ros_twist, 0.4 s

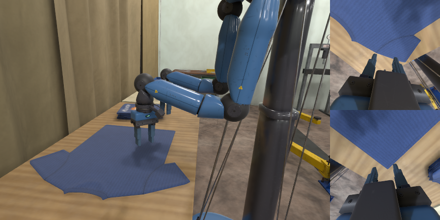R 383 -335 159, 0 0 -100, 73 -69 0, 46. L 423 150 185, 0 0 -100, -79 -61 0, 46. Base. Camera 285 886 535, 8 -95 -29, -100 -9 2

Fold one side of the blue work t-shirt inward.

right_twist: {linear: {x: -0.032, y: -0.038, z: -0.046}, angular: {x: -0.01, y: 0.01, z: 0.55}}
right_gripper: {position: 0.046}
left_twist: {linear: {x: -0.124, y: -0.042, z: -0.070}, angular: {x: 0.00, y: 0.00, z: -0.65}}
left_gripper: {position: 0.046}
cmd_vel: {linear: {x: 0.000, y: 0.000}, angular: {z: 0.000}}
